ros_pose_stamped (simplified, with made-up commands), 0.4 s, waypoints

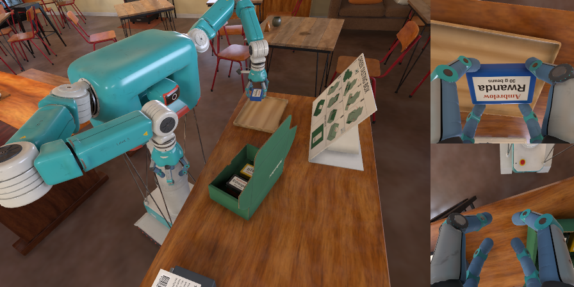R 337 -207 173, -9 0 -100, 73 68 -6, 39, tips 0 -26 123, 26 0 123, 0 26 123, -27 0 123. L 255 441 88, 0 1 -100, -92 39 0, 77, tips 0 47 123, 45 0 123, 0 -44 123, -43 0 123. Base. Camera 768 -484 719, -49 56 -67, 79 60 -8
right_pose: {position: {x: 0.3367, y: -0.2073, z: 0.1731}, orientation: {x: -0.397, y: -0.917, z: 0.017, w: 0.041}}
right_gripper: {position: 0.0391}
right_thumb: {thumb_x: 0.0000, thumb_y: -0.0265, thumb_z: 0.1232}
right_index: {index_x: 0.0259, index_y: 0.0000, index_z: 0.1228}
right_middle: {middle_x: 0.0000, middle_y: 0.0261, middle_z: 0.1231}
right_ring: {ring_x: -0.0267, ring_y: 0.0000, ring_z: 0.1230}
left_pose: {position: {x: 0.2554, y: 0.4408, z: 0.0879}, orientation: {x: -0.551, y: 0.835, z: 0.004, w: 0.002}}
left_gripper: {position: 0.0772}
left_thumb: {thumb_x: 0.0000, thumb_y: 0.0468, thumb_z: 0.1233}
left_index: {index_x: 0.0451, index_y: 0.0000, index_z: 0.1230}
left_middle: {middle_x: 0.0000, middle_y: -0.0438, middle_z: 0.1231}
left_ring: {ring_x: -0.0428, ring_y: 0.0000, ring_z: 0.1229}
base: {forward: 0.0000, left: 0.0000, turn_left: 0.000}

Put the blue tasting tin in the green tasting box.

right_pose: {position: {x: 0.3370, y: -0.2071, z: 0.1730}, orientation: {x: -0.397, y: -0.917, z: 0.017, w: 0.041}}
right_gripper: {position: 0.0388}
right_index: {index_x: 0.0262, index_y: 0.0000, index_z: 0.1229}
right_middle: {middle_x: 0.0000, middle_y: 0.0263, middle_z: 0.1232}
right_ring: {ring_x: -0.0268, ring_y: 0.0000, ring_z: 0.1229}
left_pose: {position: {x: 0.2940, y: 0.3809, z: 0.1138}, orientation: {x: -0.642, y: 0.767, z: 0.004, w: 0.002}}
left_gripper: {position: 0.0625}
left_thumb: {thumb_x: 0.0000, thumb_y: 0.0364, thumb_z: 0.1225}
left_index: {index_x: 0.0241, index_y: 0.0020, index_z: 0.1190}
left_middle: {middle_x: 0.0010, middle_y: -0.0248, middle_z: 0.1191}
left_ring: {ring_x: -0.0268, ring_y: 0.0020, ring_z: 0.1199}
